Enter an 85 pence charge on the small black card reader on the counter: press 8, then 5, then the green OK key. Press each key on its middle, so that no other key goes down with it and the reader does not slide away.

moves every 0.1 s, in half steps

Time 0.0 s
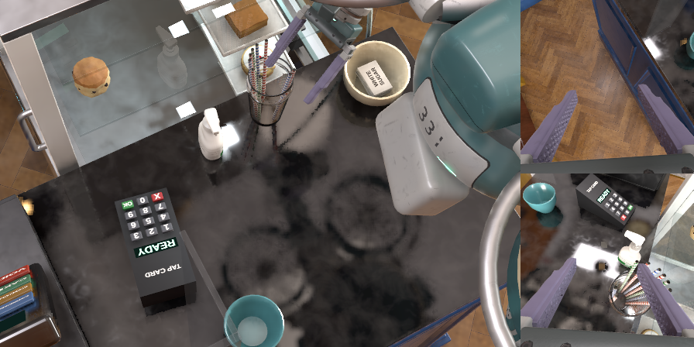C568 R531816418449571452431499572080e543724463 L560807258449585492492504600080e609770313

hold
R500496500 L500496500
R500482500e500482500 L500482500e500482500
R500466500e500466500 L500466500e500464500
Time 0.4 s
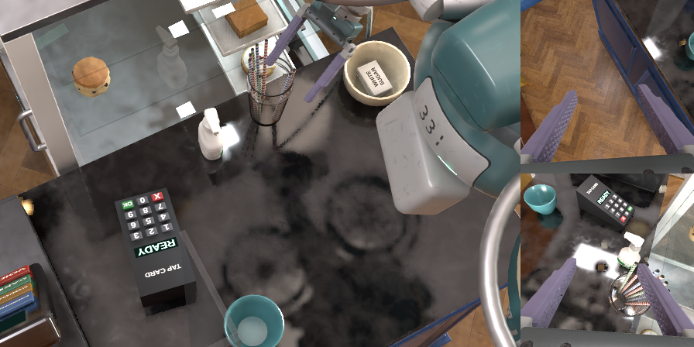C568 R531814418449571452431499572080e543722463 L560804258449585492492504600080e609770313

R500452500e500452500 L500450500e500452500
R500442500e496444500 L500442500e499452497
R500442500e496444500 L500444500e499452497
R500450500e498450499 L500450500e498454499
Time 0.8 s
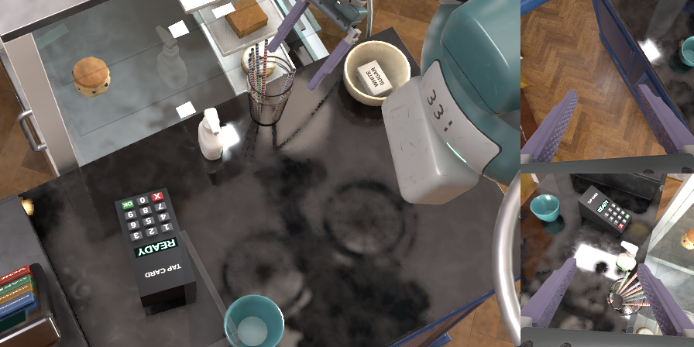C568 R531803418449571452431499572080e542712463 L560793258449585492492504600080e609760312

R500458500e500458500 L500458500e500456500
R500458500e502458501 L500458500e500456500
R500460500e502460501 L500462500e502456501
R500470500e506466501 L500468500e503456503
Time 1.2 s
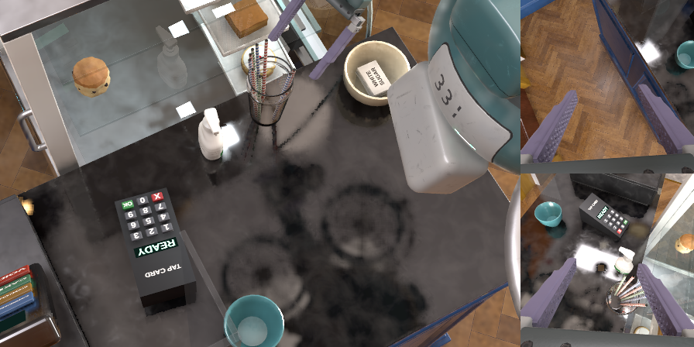C568 R531794419449571452431499572080e542703463 L560785258449585492492504600080e609751313

hold
hold
R500498500
hold
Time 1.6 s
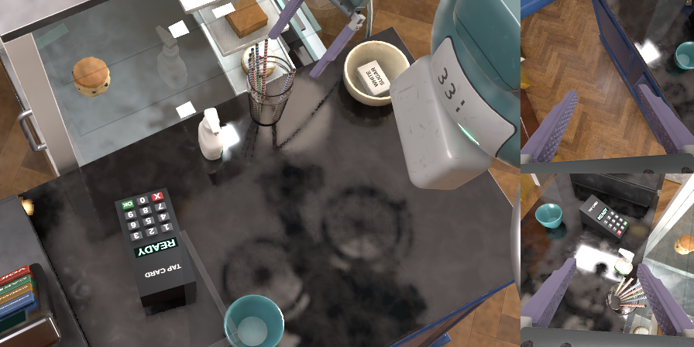C568 R531794418449571452431499572080e543701463 L560784258449585493493504600080e609748313

hold
R500500500
R494500495498504499460
R482500483499510497460
R465500466498520495460
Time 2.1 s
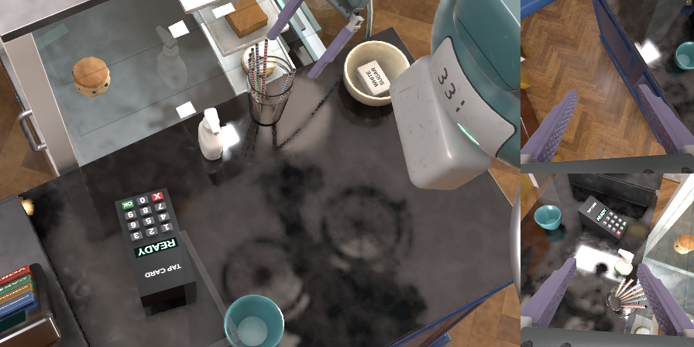C568 R530794417448571453433500574079e543701463 L560784258449585492492504600080e609748313

R447502452494528493500
R436504442493534490460
R431506440492538490460
R429506439492540490460
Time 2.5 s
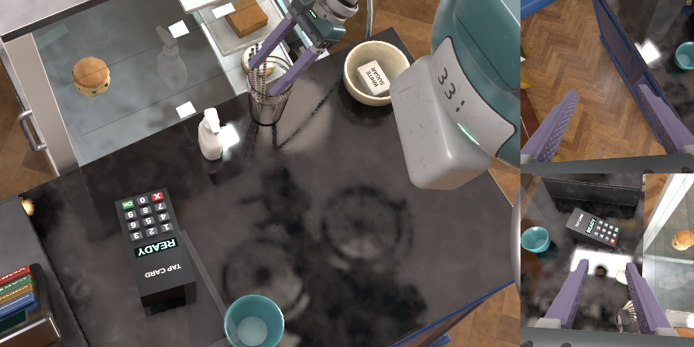C568 R518794407443573462451506587043e543707462 L560784258449585492492504600080e609748313

R429510443493538490460
R428512445493538490466
R427516447494538489500
R427518447492540488500
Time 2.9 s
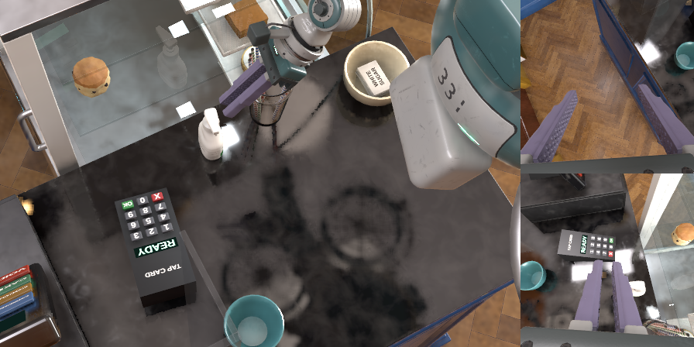C568 R504797395439575474476513596007e543719456 L560784258449585492492504600080e609748313

R427520449492540490500
R428522452492540490500
R425524452493538490500
R428524456493536490500
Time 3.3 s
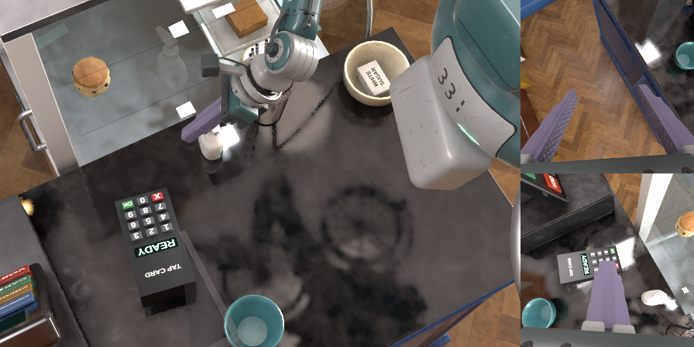C568 R489801385440579487503519598000e540732442 L560784258449585492492504600080e609748313

R434522461493534490500
R447520471494528493500
R463514481497520497500
R478508490499510497500
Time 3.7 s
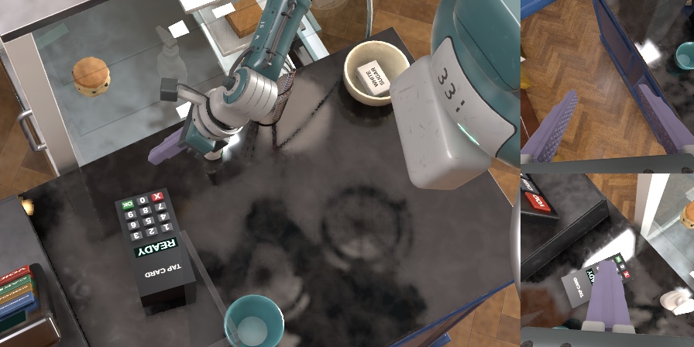C568 R478805379442581495523522595000e536737428 L560784258449585492492504600080e609748313

hold
hold
R500500500
hold
hold
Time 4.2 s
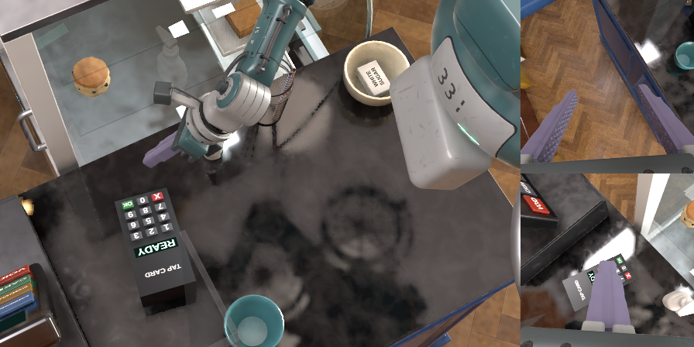C568 R477806378443582496525522594000e535737427 L560784258449585492492504600080e609748313

R500506500 L500506500
R500518500e500516500 L500516500e500516500
R500530500e500532500 L500530500e500532500
R500542500500502500500e500544500 L500542500e500544500
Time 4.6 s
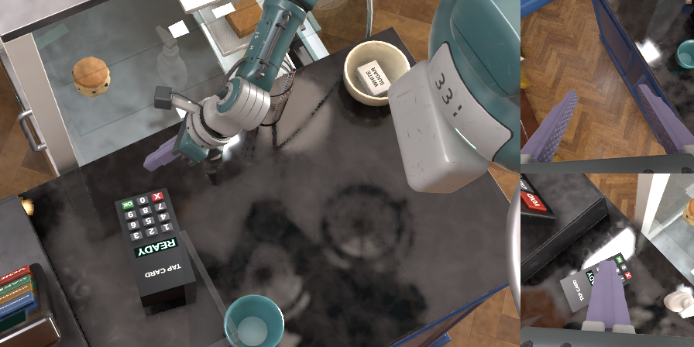C568 R477810378443582496525522594000e535740426 L560788258449586493492504600080e609751313

R500552500e501546498 L500552500e499546502
R500556500e502548496 L500556500e501546503
R500550500e503546499 L500550500e500546500
R500548500e502546501 L500548500e500546500
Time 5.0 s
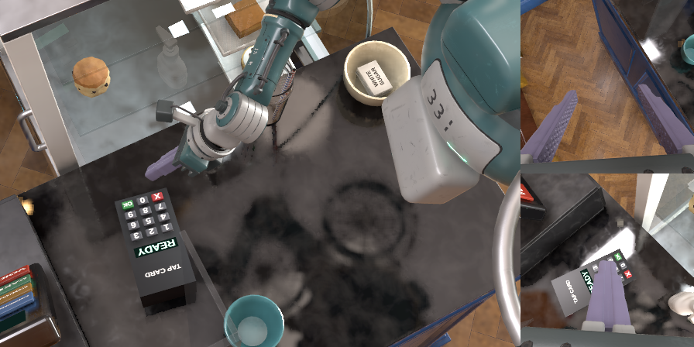C568 R477820378443582497525522594000e536749426 L560799258449585493492504600080e609760313

R500546500e502546501 L500546500e500546500
R500544500e499546502 L500544500e500546500
R500544500e499544502 L500544500e500546500
R500544500e499546502 L500544500e500546500
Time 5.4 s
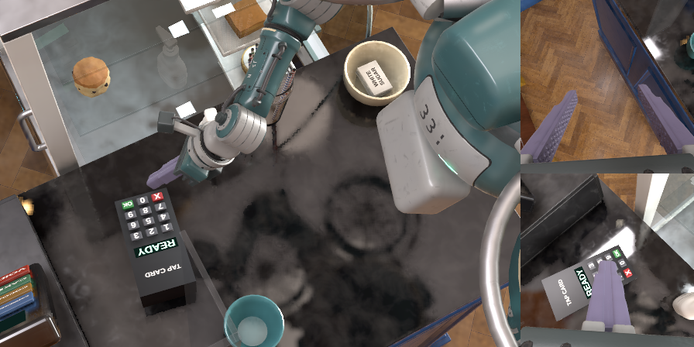C568 R477830378443582497525522594000e536759426 L560808258449585492492504600080e609769313

R500546500e501546503 L500546500e500546500
R500548500e502546501 L500548500e500546500
R500546500e500546500 L500546500e500546500
R501544498e499544502 L500544500e500544500
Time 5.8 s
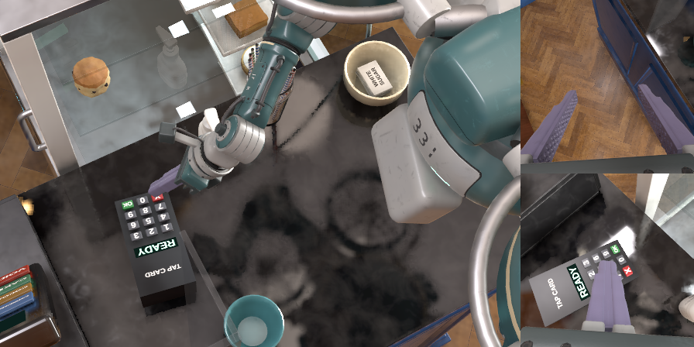C568 R477839378443582497525522594000e536768426 L560817258449585492492504600080e609778313

R500544500e499544502 L500544500e500546500
R500544500e501546503 L500546500e500546500
R500542500e501546503 L500542500e500546500
R500536500e499544506 L500534500e499546497
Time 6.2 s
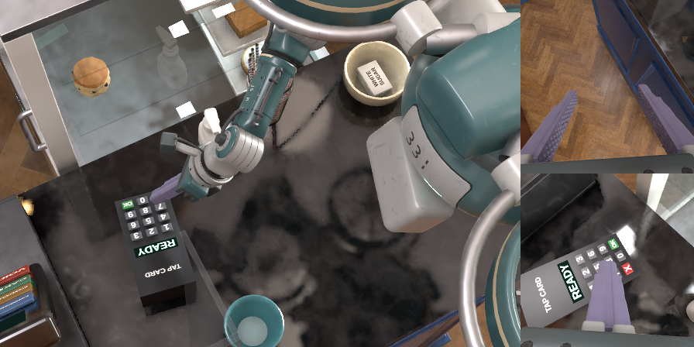C568 R477847378443582497525522594000e536777426 L560826258449585492492504600080e609787313

R500522500e498530505 L500522500e499534497
R500510500
hold
hold
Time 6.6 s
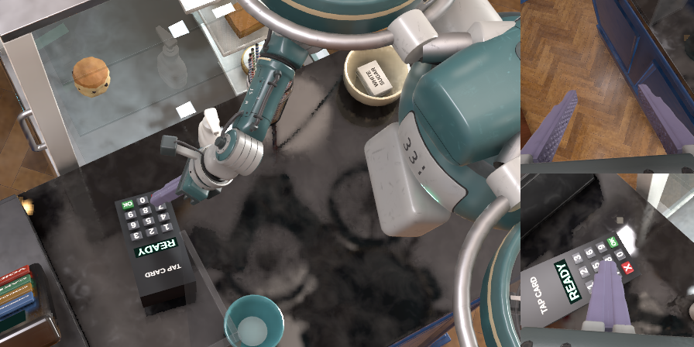C568 R477849378443582497525522594000e535781426 L560828258449585492492504600080e609792313

hold
R499502502
R492506503
R482514505
R472524503
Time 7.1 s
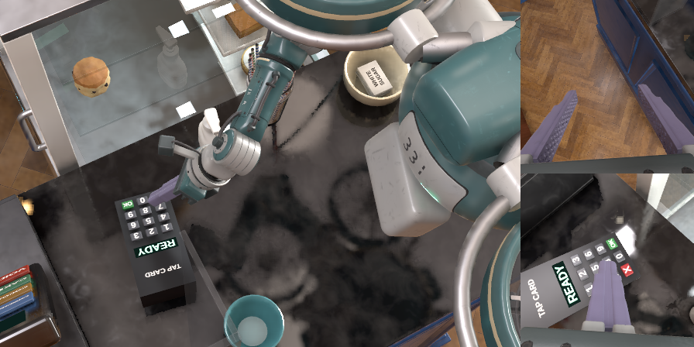C568 R475850379443582497525522594000e535781426 L560828258449585492492504600080e609792313

R470532504
R476536500
R486536498
R495530496
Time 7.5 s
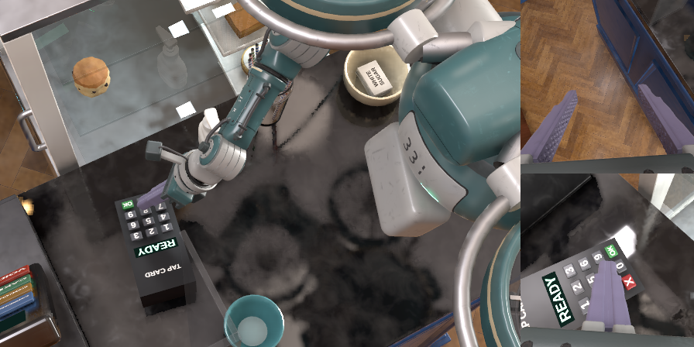C568 R470857379443582497525522594000e534782420 L560828258449585492492504600080e609792313

R500524496
R502518496
R499512497
hold
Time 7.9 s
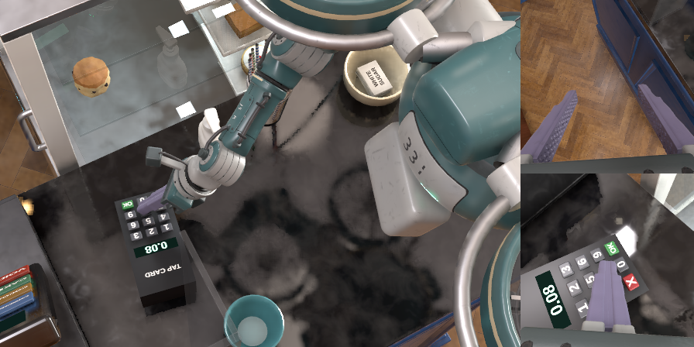C568 R470860378442582497525522594000e534782417 L560828258449585493492504600080e609792313

hold
hold
R500496500
R500486500
R505478485
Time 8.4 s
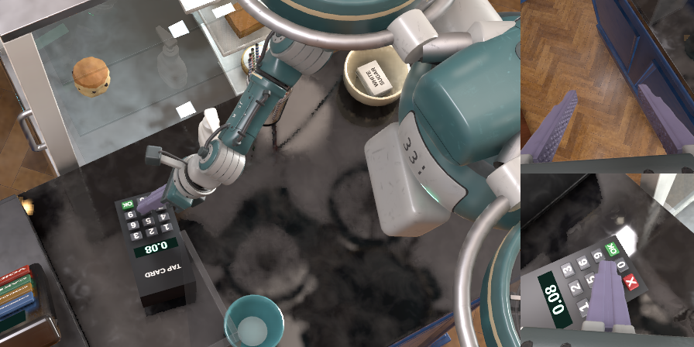C568 R470859378443582497525522594000e534782418 L560828258449585493492504600080e609792313

R510480469
R511496467
R506512481
R503518493
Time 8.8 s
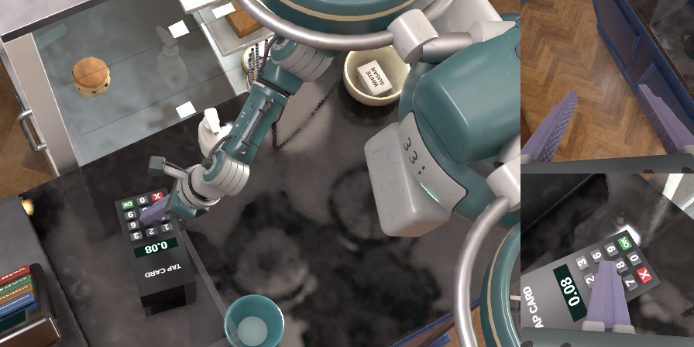C568 R472859373443582497525522594000e534783415 L560828258449585492492504600080e609792313

R500514496
R501510498
R501510498498500499500
hold
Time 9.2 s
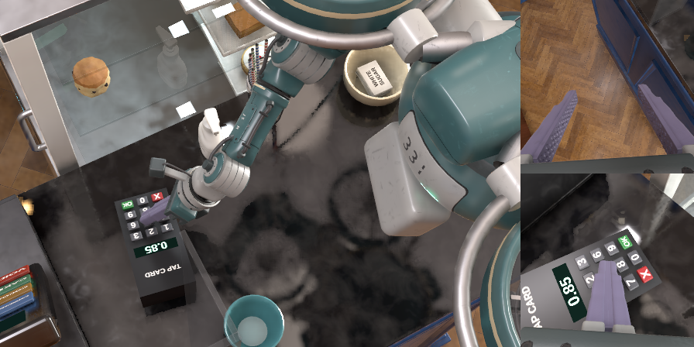C568 R472859373442582497525522594000e535783414 L560828258449585493492504600080e609792313

hold
R500496500
R498486505
R482484520
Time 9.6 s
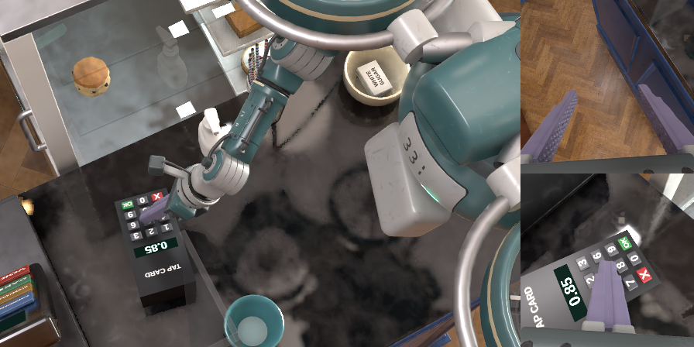C568 R472857374443582496525522594000e534783416 L560828258449585493492504600080e609792313

R464494536
R452506542
R454518538
R469524523
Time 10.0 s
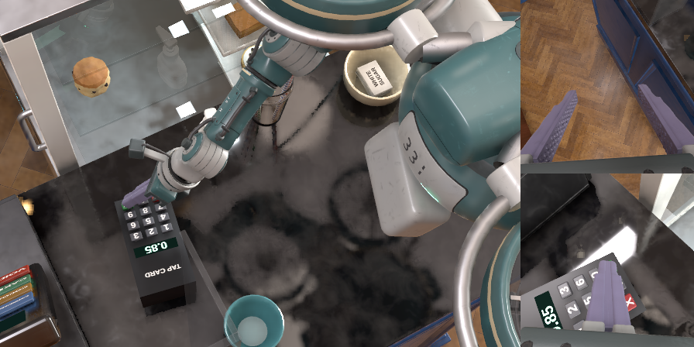C568 R463859381443582496526522594000e531780417 L560828258449585492492504600080e609792313

R488524508
R498520499
R499516497
hold
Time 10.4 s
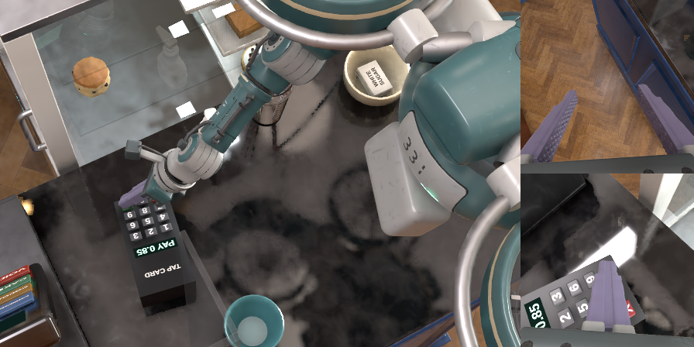C568 R462862381442582496525522594000e531780413 L560828258449585493492504600080e609792313

hold
hold
R502500501
R502488501500500500540
R507466499500500500540
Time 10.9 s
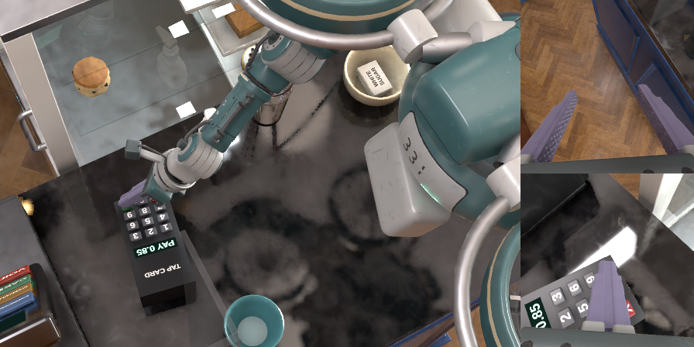C568 R462861381442582496525522594000e531780414 L560828258449585493492504600080e609792313

R515448491500500500540
R524438480500500500540
R534438469500500500540
R539444463500500500540
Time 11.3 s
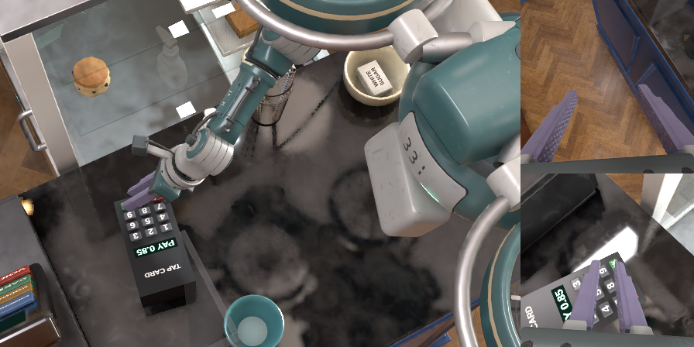C568 R466850378442582496525522594023e531779422 L560828258449585493492504600080e609792313

R539452463500500500540
R532466468500500500540
R522478477500500500539
R513490486
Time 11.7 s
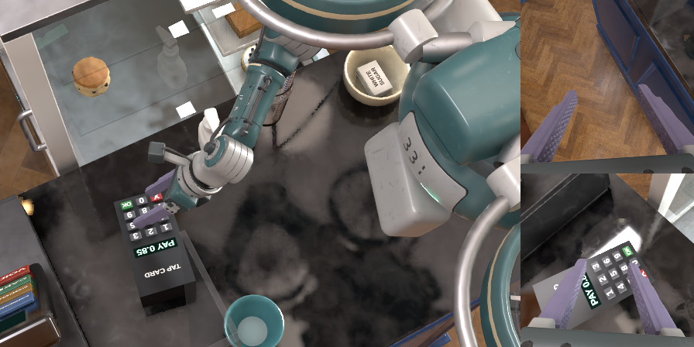C568 R473842372442582496525522594059e532779422 L560828258449585492492504600080e609792313

hold
hold
hold
hold
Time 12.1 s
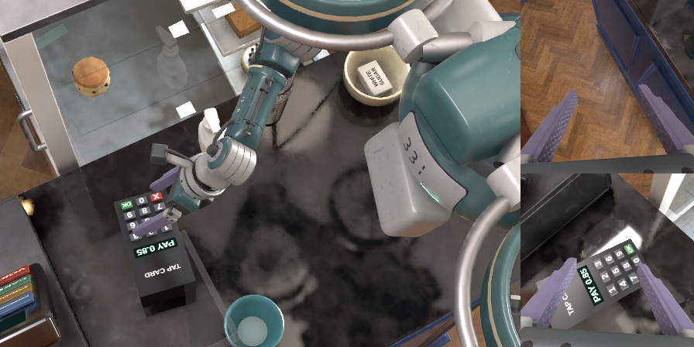C568 R474842371442582496525522594080e532780422 L560828258449585492492504600080e609792313

hold
hold
hold
hold
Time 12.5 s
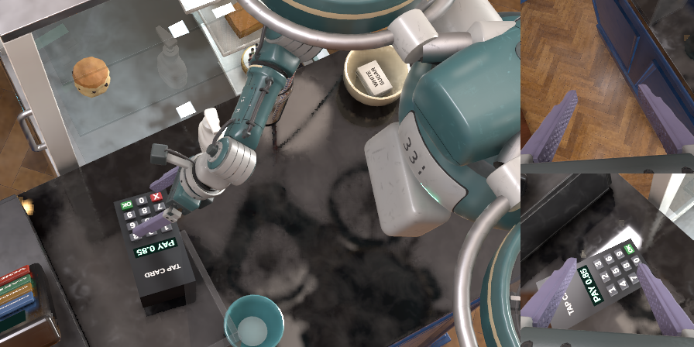C568 R474842371442582496525522594080e532780422 L560828258449585492492504600080e609792313

hold
hold
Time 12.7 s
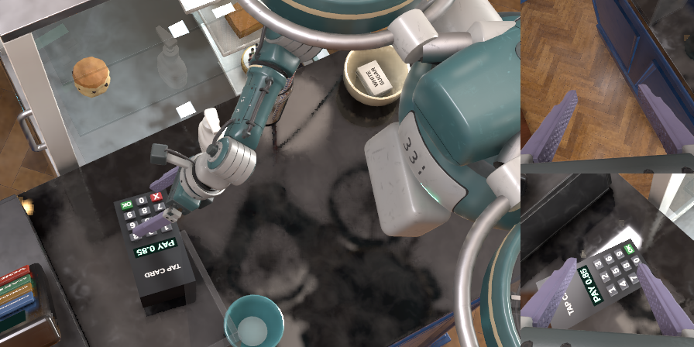C568 R473842371442582496525522594080e532780422 L560828258449585492492504600080e609792313

hold
hold
hold
hold
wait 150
done
